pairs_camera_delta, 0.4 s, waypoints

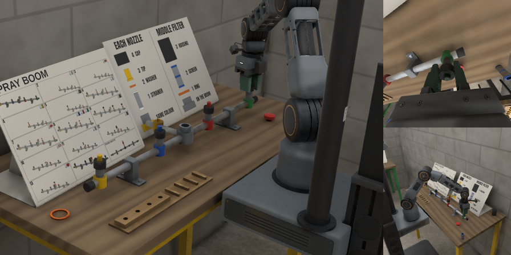R 185 -132 2033, -5 92 40, 75 -23 62, 29. Base. Camera 798, 5 -91 -41

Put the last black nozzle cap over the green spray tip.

position x=-1 y=+2 z=+1 rotation rx=-2.1 ry=+45.1 rz=+19.8 grip=-29 | base forward=+0 left=+0 turn_left=+0.0
